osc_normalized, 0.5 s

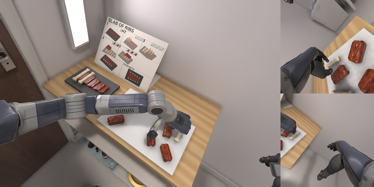R 445 -391 261, 0 0 -100, 100 0 0, 96, tips 15 -12 123, 21 106 124, 4 106 125, -13 107 122, -28 104 102. L 561 -142 73, 38 4 -93, -17 98 -3, 13, tips 15 -27 125, 15 -67 126, 6 -43 74, -10 -41 66, -21 -39 59. Base. Camera 155 -128 669, 59 29 -75, 56 -82 12

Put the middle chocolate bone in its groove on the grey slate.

[0.000, 0.000, 0.000, 0.000, 0.000, 0.000, -1.00, 0.000, 0.000, 0.000, 0.000, 0.000, 0.000, 0.000, 0.000, 0.000, 0.000, 0.000, 0.000, 0.000, 0.000, 0.000, 0.005, -0.041, -0.009, 0.005, -0.025, -0.063, 0.73, 0.000, 0.000, 0.000, 0.000, 0.000, 0.000, 0.000, 0.000, 0.000, 0.000, 0.000, 0.000, 0.000, 0.000, 0.000, 0.000, 0.000, 0.000]
